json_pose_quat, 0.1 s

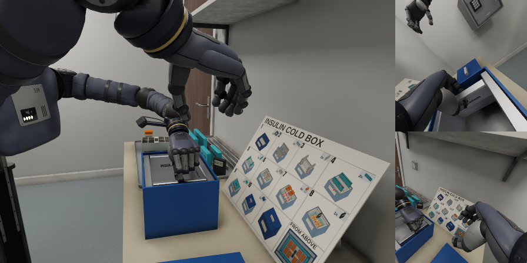R 685 -309 370, -5 47 -88, 78 57 26, 44, tips 15 17 124, 21 76 125, 4 76 125, -13 76 121, -27 79 109. L 606 -106 134, 12 -31 -94, -36 87 -33, 7, tips 15 -32 124, 16 -62 125, 7 -45 62, -11 -43 56, -22 -42 51. Base. Camera 723 -671 435, -12 95 -27, 99 13 2
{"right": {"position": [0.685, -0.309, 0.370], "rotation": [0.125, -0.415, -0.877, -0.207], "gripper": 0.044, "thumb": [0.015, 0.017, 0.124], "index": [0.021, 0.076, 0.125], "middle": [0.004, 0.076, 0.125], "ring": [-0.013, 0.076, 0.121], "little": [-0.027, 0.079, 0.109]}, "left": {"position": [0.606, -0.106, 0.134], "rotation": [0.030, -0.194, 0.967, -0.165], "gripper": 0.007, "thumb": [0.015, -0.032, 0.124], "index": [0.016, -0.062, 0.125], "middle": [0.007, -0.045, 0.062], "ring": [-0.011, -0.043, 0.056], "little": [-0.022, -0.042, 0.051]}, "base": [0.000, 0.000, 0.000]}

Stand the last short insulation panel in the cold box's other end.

{"right": {"rotation": [0.124, -0.414, -0.877, -0.207], "gripper": 0.043, "thumb": [0.015, 0.018, 0.124], "ring": [-0.012, 0.077, 0.121]}, "left": {"gripper": 0.011, "thumb": [0.015, -0.029, 0.124], "index": [0.016, -0.065, 0.125], "middle": [0.007, -0.045, 0.063], "ring": [-0.010, -0.043, 0.056], "little": [-0.022, -0.041, 0.051]}}
